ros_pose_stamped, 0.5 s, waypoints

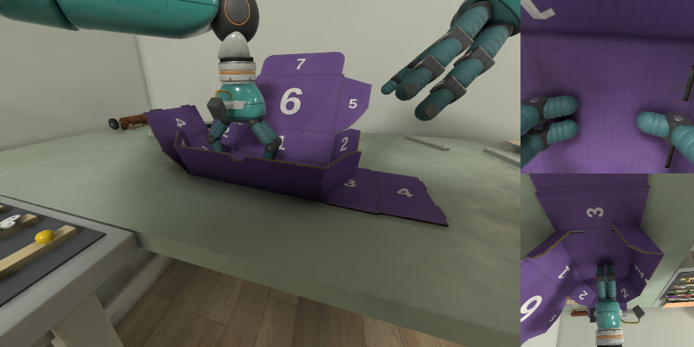R 480 -76 932, 12 63 -77, -98 18 0, 126, tips 0 -101 126, 12 101 129, -12 102 129. L 526 134 804, 1 -1 -100, 18 98 -1, 50, tips 0 34 131, 12 -33 132, -12 -33 132. Base. Head 13 25. Camera 186 21 954, 88 20 -42, 23 -97 0
right_pose: {position: {x: 0.4798, y: -0.0758, z: 0.9323}, orientation: {x: -0.601, y: 0.723, z: 0.218, w: 0.263}}
right_gripper: {position: 0.1261}
right_thumb: {thumb_x: 0.0000, thumb_y: -0.1014, thumb_z: 0.1260}
right_index: {index_x: 0.0115, index_y: 0.1013, index_z: 0.1293}
right_middle: {middle_x: -0.0115, middle_y: 0.1018, middle_z: 0.1290}
left_pose: {position: {x: 0.5264, y: 0.1343, z: 0.8041}, orientation: {x: 0.091, y: 0.996, z: -0.007, w: 0.005}}
left_gripper: {position: 0.0497}
left_thumb: {thumb_x: 0.0000, thumb_y: 0.0338, thumb_z: 0.1307}
left_index: {index_x: 0.0115, index_y: -0.0330, index_z: 0.1319}
left_middle: {middle_x: -0.0115, middle_y: -0.0330, middle_z: 0.1321}
base: {forward: 0.0000, left: 0.0000, turn_left: 0.000}
head: {pan: 0.228, tilt: 0.437}

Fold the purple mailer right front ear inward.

right_pose: {position: {x: 0.4635, y: -0.0630, z: 0.8532}, orientation: {x: -0.528, y: 0.754, z: 0.223, w: 0.322}}
right_thumb: {thumb_x: 0.0000, thumb_y: -0.1018, thumb_z: 0.1261}
right_index: {index_x: 0.0115, index_y: 0.1020, index_z: 0.1286}
right_middle: {middle_x: -0.0115, middle_y: 0.1020, middle_z: 0.1287}
left_pose: {position: {x: 0.5260, y: 0.1351, z: 0.7958}, orientation: {x: 0.092, y: 0.996, z: -0.007, w: 0.003}}
left_gripper: {position: 0.0532}
left_thumb: {thumb_x: 0.0000, thumb_y: 0.0358, thumb_z: 0.1327}
left_index: {index_x: 0.0115, index_y: -0.0349, index_z: 0.1338}
left_middle: {middle_x: -0.0115, middle_y: -0.0336, middle_z: 0.1318}
base: {forward: -0.0001, left: -0.0001, turn_left: 0.000}
